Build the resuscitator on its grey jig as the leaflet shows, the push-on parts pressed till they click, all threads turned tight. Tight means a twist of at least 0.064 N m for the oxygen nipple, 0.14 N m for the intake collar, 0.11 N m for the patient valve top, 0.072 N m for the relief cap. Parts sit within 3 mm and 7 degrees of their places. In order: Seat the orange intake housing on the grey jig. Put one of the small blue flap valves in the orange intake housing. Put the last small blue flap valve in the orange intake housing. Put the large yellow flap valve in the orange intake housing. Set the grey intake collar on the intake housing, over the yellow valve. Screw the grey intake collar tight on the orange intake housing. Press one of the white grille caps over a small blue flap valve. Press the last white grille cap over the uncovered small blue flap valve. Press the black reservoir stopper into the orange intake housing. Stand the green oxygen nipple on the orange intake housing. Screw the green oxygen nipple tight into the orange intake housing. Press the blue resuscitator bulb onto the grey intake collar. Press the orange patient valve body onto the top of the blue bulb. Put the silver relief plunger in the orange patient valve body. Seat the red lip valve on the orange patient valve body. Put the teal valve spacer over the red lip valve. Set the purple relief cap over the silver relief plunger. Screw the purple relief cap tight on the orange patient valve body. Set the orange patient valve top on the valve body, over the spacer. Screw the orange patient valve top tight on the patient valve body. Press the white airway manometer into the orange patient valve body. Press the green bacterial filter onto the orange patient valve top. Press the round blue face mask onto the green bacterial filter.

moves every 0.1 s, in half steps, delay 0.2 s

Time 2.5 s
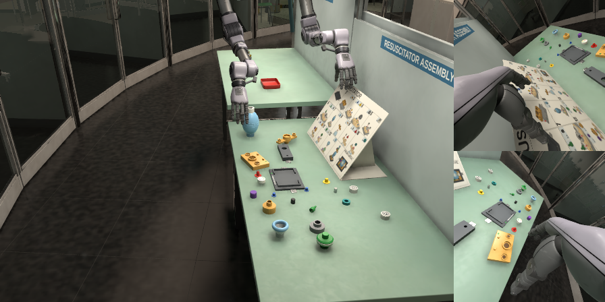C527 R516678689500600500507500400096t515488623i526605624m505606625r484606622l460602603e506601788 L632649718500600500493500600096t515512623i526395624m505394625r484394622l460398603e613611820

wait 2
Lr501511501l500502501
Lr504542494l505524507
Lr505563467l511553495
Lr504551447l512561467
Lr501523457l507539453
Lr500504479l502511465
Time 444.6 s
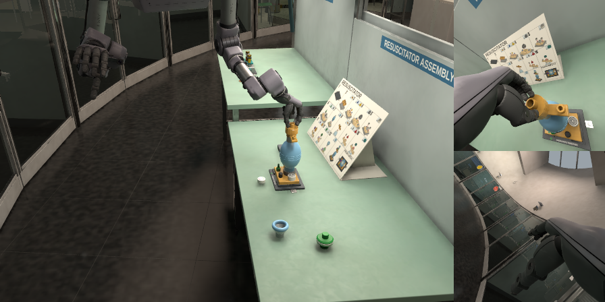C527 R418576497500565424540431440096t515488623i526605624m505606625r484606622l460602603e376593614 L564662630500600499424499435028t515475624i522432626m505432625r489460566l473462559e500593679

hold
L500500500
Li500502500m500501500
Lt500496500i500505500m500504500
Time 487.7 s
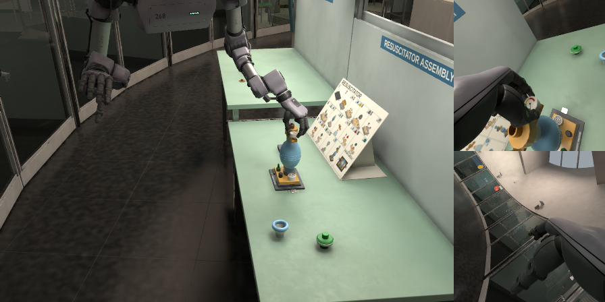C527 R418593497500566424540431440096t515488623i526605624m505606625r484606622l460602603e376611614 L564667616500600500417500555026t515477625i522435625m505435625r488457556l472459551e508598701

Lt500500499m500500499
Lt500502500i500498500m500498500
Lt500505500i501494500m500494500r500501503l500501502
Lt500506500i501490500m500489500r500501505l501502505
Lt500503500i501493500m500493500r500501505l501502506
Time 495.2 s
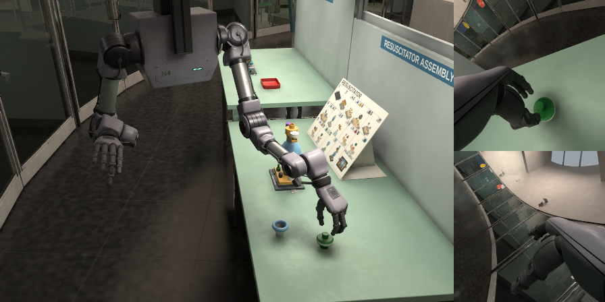C527 R418643497500566424540431440096t515488623i526605624m505606625r484606622l460602603e376660614 L580708520500600500444500583043t515482624i523424626m505424625r489460566l473462559e523654608

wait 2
L500504500t500497500i500504500m500504500
L497506499t500495500i499506500m500505500
L496514498i499506500m500505500
L492522495t500496500i499506500m500505500
L492524495t500496500i499506500m500505500
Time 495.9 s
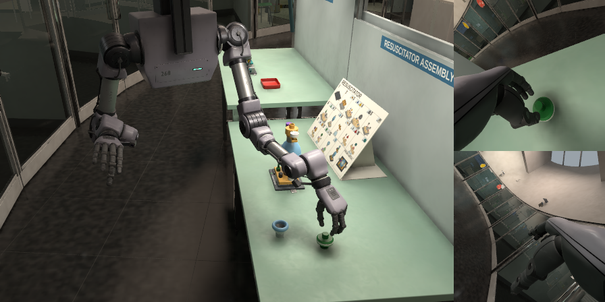C527 R418643497500566424540431440096t515488623i526605624m505606625r484606622l460602603e376660614 L580709520500600500444500583035t515479624i523429626m505428625r489460566l473462559e523654608

L493520497t500496500i499506500m500505500
L497516499t500496500i499507500m500505500
L500510500t500496500i499507500m500505500
Lt500496500i499507500m500505500
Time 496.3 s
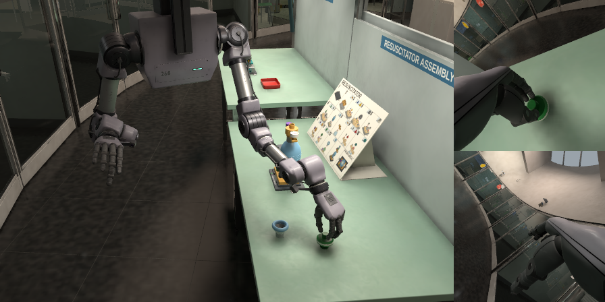C527 R418643497500566424540431440096t515488623i526605624m505606625r484606622l460602603e376660614 L579714519500600500444500583024t515474624i522436626m505434625r489460566l473462559e522653607

Lt500495500i499507499m500505500
Lt500500499i500502499m500505500
Lm500506500
Lt502484496i499509497m500505497r500500499l500500499
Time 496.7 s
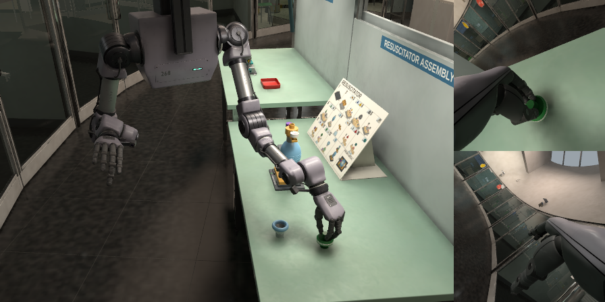C527 R418643497500566424540431440096t515488623i526605624m505606625r484606622l460602603e376660614 L579715519500600500444500583017t515472625i521442626m505440626r489460566l473462559e522653607

Lt503471491i499515495m500509495r500500497l500500497
Lt503470490i499515495m500510494
L500498500m500511494r500500497
L500494500t503474491i499516494m500512494r500500497l500500498
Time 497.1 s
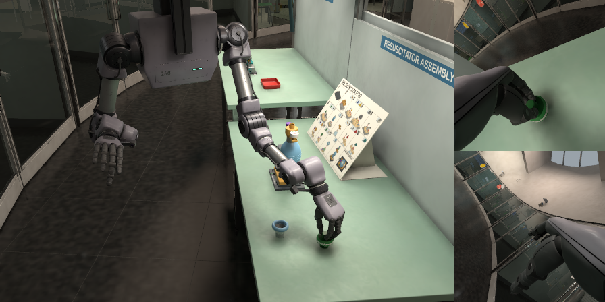C527 R418643497500566424540431440096t515488623i526605624m505606625r484606622l460602603e376660614 L579715519500600500444500583014t515470624i521443626m505441625r489460564l473462557e522653607

L498478501500498500500l500500498
L494460506500496500500r500500497l500500498
L485452524500492500500t504473490i499515494r500499497l500499498
L474448545500488500500
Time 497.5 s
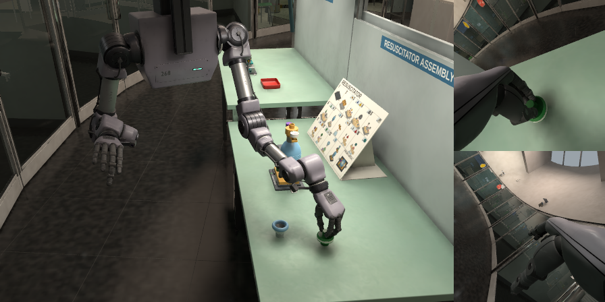C527 R418643497500566424540431440096t515488623i526605624m505606625r484606622l460602603e376660614 L578711520500600500443500582013t514471624i521443626m505441625r489460561l473462555e522653607

L469446563501484502500t505470488i499517493m500513493r500499498l500499498
L469442574501482502500t506467486i498518492m500515492r500499498l500499498
L478440581500482500500t506464484i498520491m500517491
L485436585500482500500r500499499l500499499
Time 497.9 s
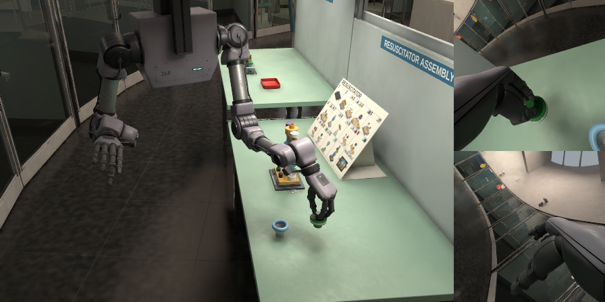C527 R418643497500566424540431440096t515488623i526605624m505606625r484606622l460602603e376660614 L573699531500600500435500576013t514470624i521443626m505441625r488459557l473461553e515659616

L495434586501482502500r500499499l500499499
L503436583503482501500
L514434581503482501500
L523434580501482502500
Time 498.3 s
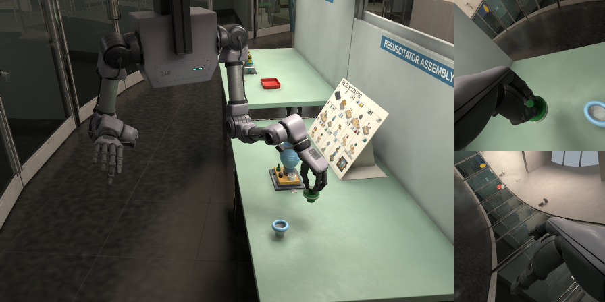C527 R418643497500566425540431440096t515488623i526605624m505606625r484606622l460602603e376660614 L570685549500600499425501567013t514470624i521443626m505441625r488458556l472460551e510663628

L534434576501482502500
L543432572503480501500
L551434565502482499500
L558436561500482500500
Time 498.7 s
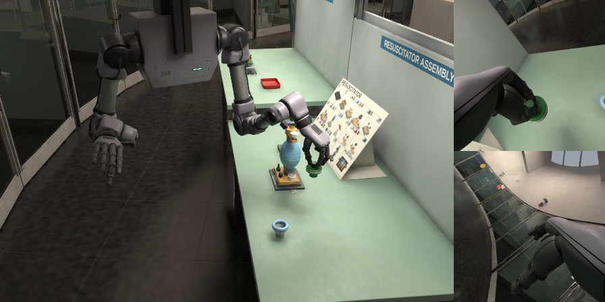C527 R418643497500566425540431440096t515488623i526605624m505606625r484606622l460602603e375660614 L576670566500600499417500555013t514470624i521443626m505441625r488457556l472460551e517664638

L567438557501480502500t506467486i498519492m500515492
L573438548503482501500t505474491i499515494m500512494r500499500
L576444537502484499500
L573452529500484500500
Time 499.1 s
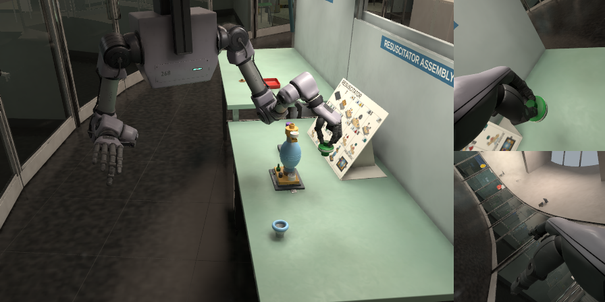C527 R418643497500566425540431440096t515488623i526605624m505606625r484606622l460602603e375660614 L589656579500600500409500543013t514470624i521443626m505441625r488457556l472460551e543657652

L567460524500484500500
L562466515500488500500t505472489i499516493
L551474506500490500500t505473490
L539482501499492498500
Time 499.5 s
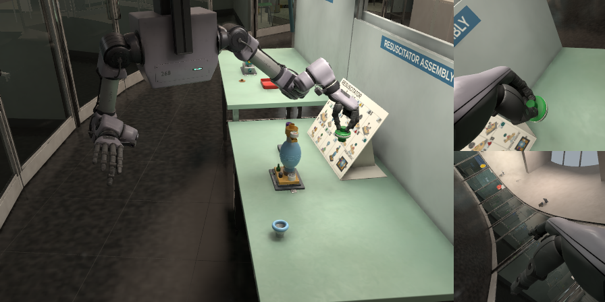C527 R418643497500566425540431440096t515488623i526605624m505606625r484606622l460602603e375660614 L605647585500600500405500532013t515470624i521443626m505441625r488456556l472460551e568635667

L522490500t504474490
L506498501500500500500
hold
hold
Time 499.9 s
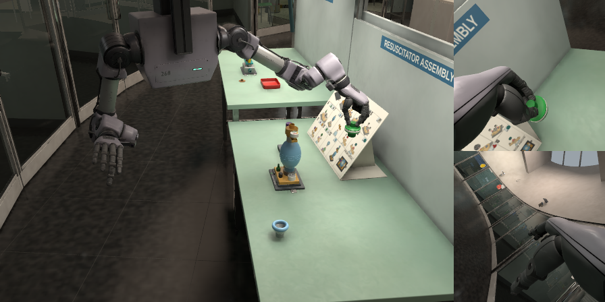C527 R418643497500566424540431440096t515488623i526605624m505606625r484606622l460602603e376660614 L612643586500600500404500527013t515470624i521443626m505442625r488456556l472460551e574626669

hold
B498493506
B494481517
B490468529
B487457539
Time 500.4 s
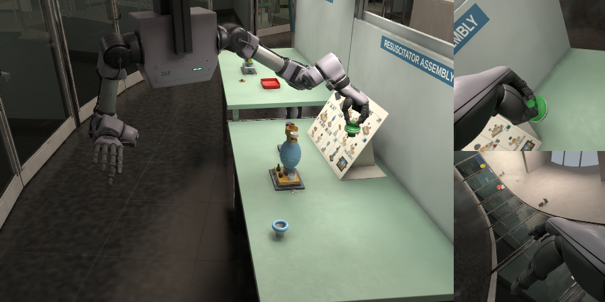C527 R418643496501566424541431440096t515488623i526605624m505606625r484606622l460602603e375660613 L612643587500600500404500527013t515470624i521443626m505441625r488456556l472460551e573626670

B485449547
B484444551
B483442553
B483443552
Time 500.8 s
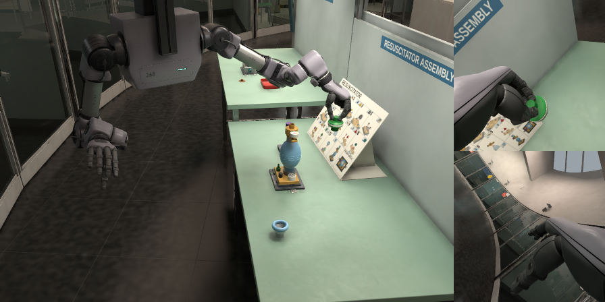C527 R415643491509565425547431445096t515488623i526605624m505606625r484606622l460602603e360660603 L597643602500600500401500516013t515470624i521443626m505441625r488456556l472460551e550626681

B485448548
B487455541
B490466531
B493478521
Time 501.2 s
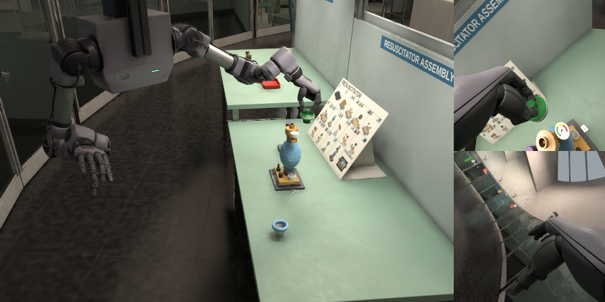C527 R412643483520566427555431453096t515488623i526605624m505606625r484606622l460602603e340660584 L574644622500600500400500500013t515470624i521443626m505441625r488456556l472460551e516626692

B497491510
hold
hold
hold
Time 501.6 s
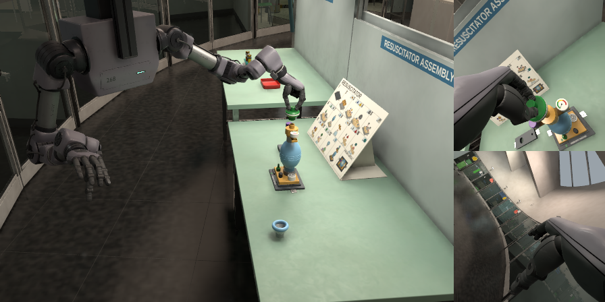C527 R411643479526566429558431457096t515488623i526605624m505606625r484606622l460602603e333660575 L564644629500600500400500493013t515470624i521443626m505441625r488456556l472460551e501626695

hold
hold
hold
L499510503
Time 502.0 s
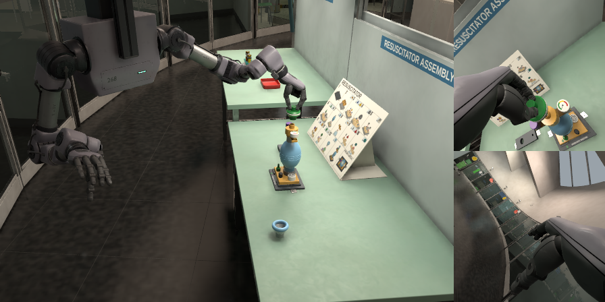C527 R412643479526566429558431457096t515488623i526605624m505606625r484606622l460602603e333660576 L565643629500600500400500493013t515470624i521443626m505441625r488456556l472460551e501626694

L500518504
L500518504
L500512500
L499508498
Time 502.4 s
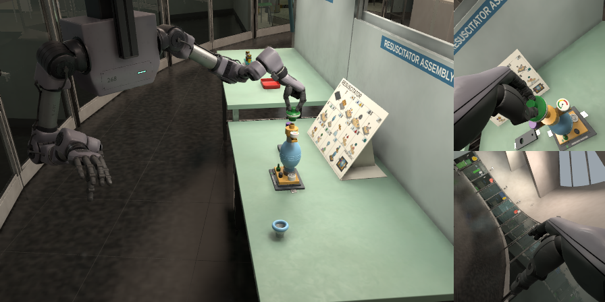C527 R412643479526566429558431457096t515488623i526605624m505606625r484606622l460602603e333660575 L565645629500600500400500494013t515470624i521443626m505441625r488456556l472460551e501626695

L500502500500498500500
hold
L500500500
hold
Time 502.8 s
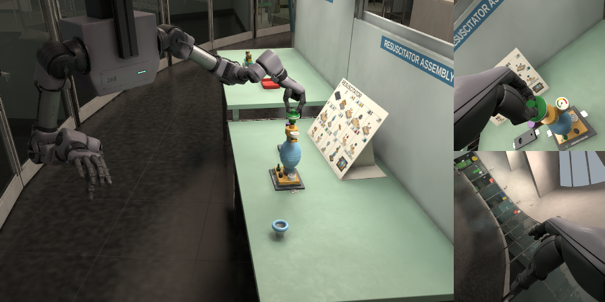C527 R412643479526566429558431457096t515488623i526605624m505606625r484606622l460602603e333660575 L564647629500600500400500493013t515470624i521443626m505441625r488456556l472460551e500628695

Lt503474490i499515494m500511494
hold
hold
L509506499496500512500
L515510498493500523500
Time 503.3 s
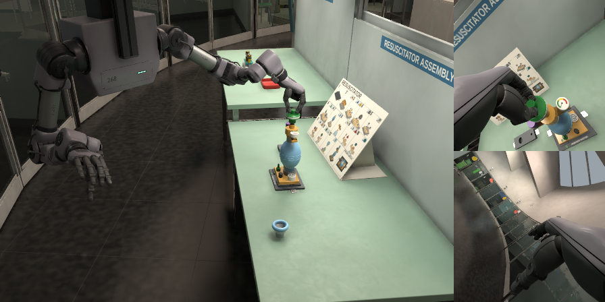C527 R412643479526566429558431457096t515488623i526605624m505606625r484606622l460602603e333660575 L564647629500600500400500493013t514470624i521443626m505441625r488456556l472460551e500628695

L515508498496500519500t504472490i499516494m500512494
L506506498498500511500t504474491
L494506499
L491502501
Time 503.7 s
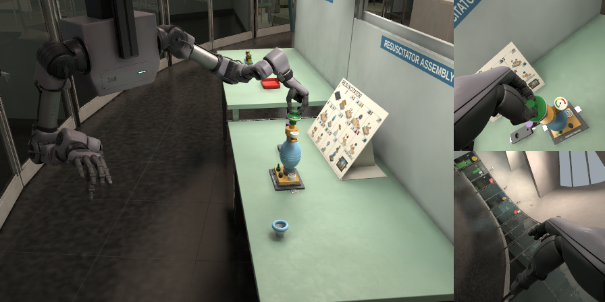C527 R412643479526565429558431457096t515488623i526605624m505606625r484606622l460602603e333660575 L567649629488599497401488493013t514470624i521443626m505441625r488456556l472460551e502626693

L490500499502500492500
L487500499501500483500
L487502499500500481500
L491502501501500483500
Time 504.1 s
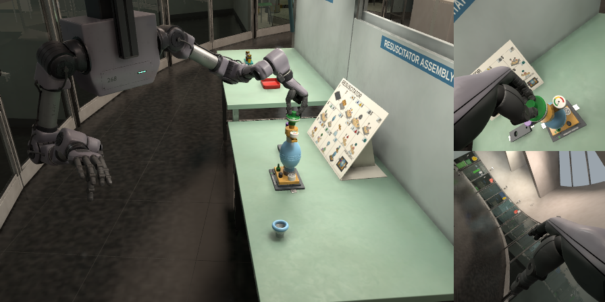C527 R412643479526566429558431457096t515488623i526605624m505606625r484606622l460602603e333660575 L565649629489599497401489493013t514471624i521443626m505441625r488456556l472460551e502626694

L497502499501500490500
hold
hold
hold
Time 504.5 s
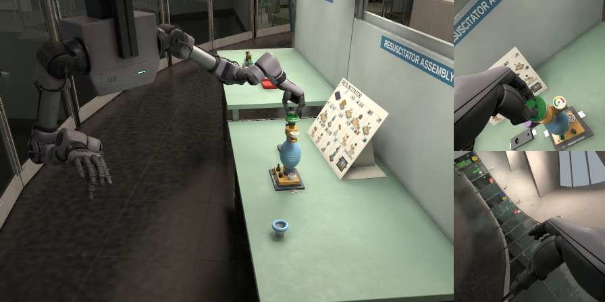C527 R412643479526566429558431457096t515488623i526605624m505606625r484606622l460602603e333660575 L564650629501600497400501493013t514471624i521443626m505442625r488456556l472460551e498628696

L500506500t505466485i498519491m500514492
L500512500t505464484i498520491m500515492
L500514500
L500514500t506464484
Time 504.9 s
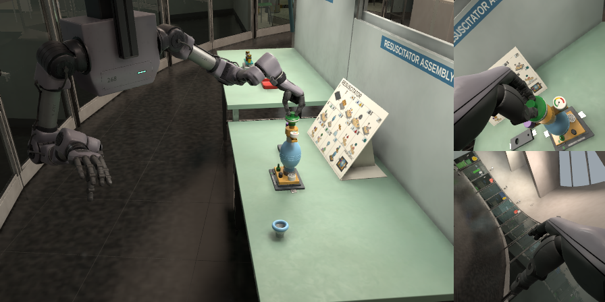C527 R412643479526566429558431457096t515488623i526605624m505606625r484606622l460602603e333660575 L564650629501600497400501493013t514471624i521443626m505442625r488456556l472460551e498628696

L500516500
L500514500
L500518500t507462482i498521490m500517491
L497524499t508458479i498523489m500519490
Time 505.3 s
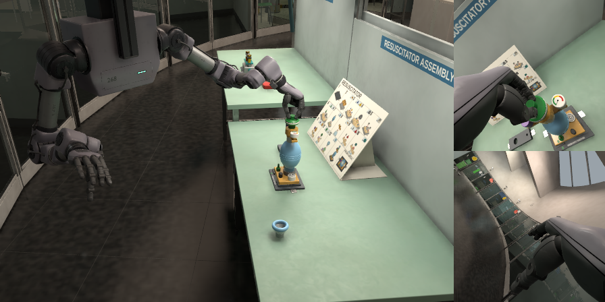C527 R412643479526566429558431457096t515488623i526605624m505606625r484606622l460602603e333660575 L564653629501600497400501493013t514470624i521444626m505442625r488456556l472460551e496631695

L497528499t508454474i498525487m500521488
L497532502501500502500t508452472i498526486m500522487
L495532503
Lt508452473
